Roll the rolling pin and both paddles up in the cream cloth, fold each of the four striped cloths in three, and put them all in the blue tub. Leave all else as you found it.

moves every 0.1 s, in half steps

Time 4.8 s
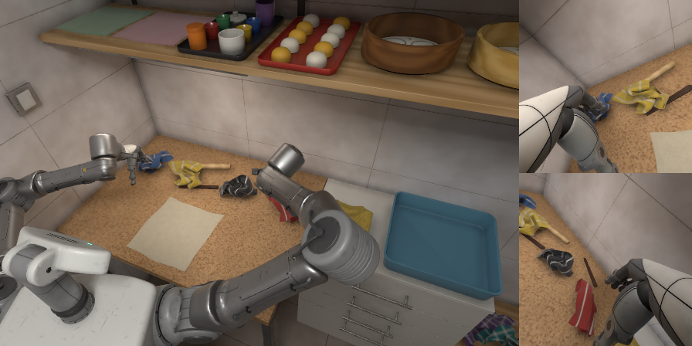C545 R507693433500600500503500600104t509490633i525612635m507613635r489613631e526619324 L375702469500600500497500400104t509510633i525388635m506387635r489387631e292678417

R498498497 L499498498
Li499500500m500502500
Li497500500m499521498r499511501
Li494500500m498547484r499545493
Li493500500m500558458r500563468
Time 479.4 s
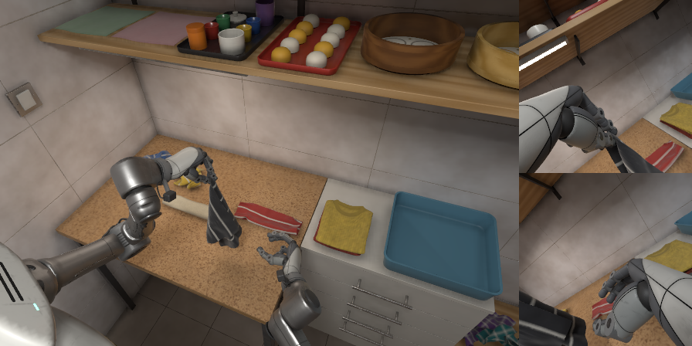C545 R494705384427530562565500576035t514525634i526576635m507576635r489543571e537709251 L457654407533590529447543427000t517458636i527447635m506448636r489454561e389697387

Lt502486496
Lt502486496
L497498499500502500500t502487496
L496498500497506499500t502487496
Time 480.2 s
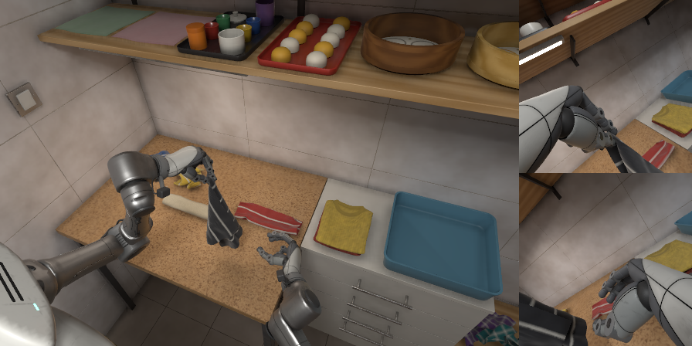C545 R494705384427530562565500576035t514525634i526576635m507576635r489543571e537709251 L456655407535591523441541430000t517458636i527447635m506448636r489454561e388698387

L493498499493520499500t502486496e479498507
L494500501493518499500t502487496e461494517
L492500502492518498500t502486496e449488524
L491500500492520498500t502484495i497507498m499506497e447486523
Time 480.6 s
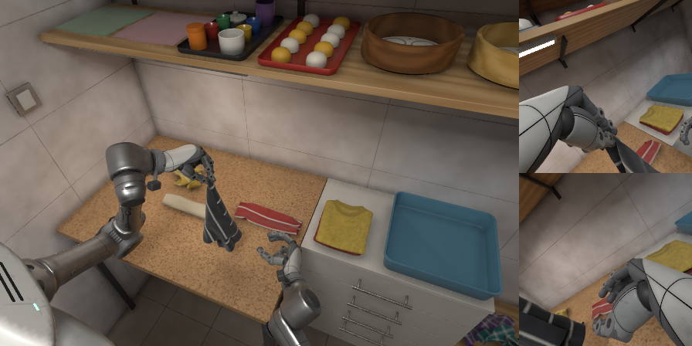C545 R494705384427530562565500576035t514525634i526576635m507576635r489543571e537709251 L456655407538592512431537438000t517458636i527447635m507448636r489454561e381697390

L491498500492520498500t502482494i497508497m499507496e447484521
L494498501492520498500t502481493i497509496m499508495r500499499e449484520
L494500501492520498500t502479492i496510496m498509495
L494500501493520499500t503477492i496511496m498510495
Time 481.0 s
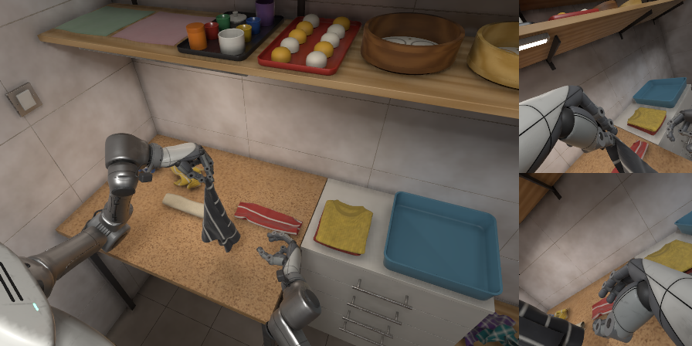C545 R494705384427530562565500576035t514525634i526576635m507576635r489543571e537710251 L455655407540592501423535447000t517457636i527446636m507447636r489453560e372694394

L496500500493520499500t502479493i496510496
L496498500493518499500t502485495i497508497m500507497
L493500499492518498500t502487496i498506498m499505497
L493498499492520498500t502487496
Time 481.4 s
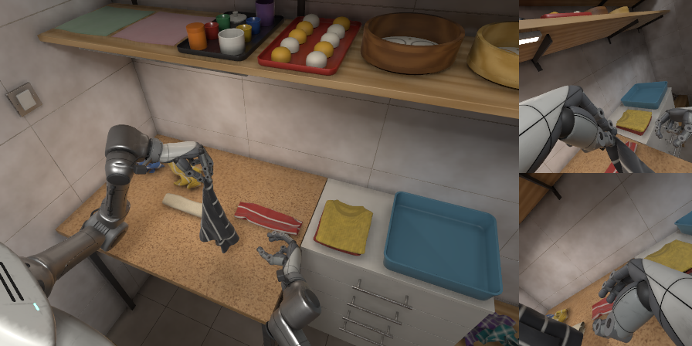C545 R494705384427530562565500576035t514525634i526576635m507576635r489543571e537709251 L454655407540591491416532456000t517458636i526447635m507448636r489453560e370694394

L494500501493520499500t502487496r500501501
L496498500493520499500t502486496m500506497
L496500500493518499500t502487496
L496500500493516499500t502487496
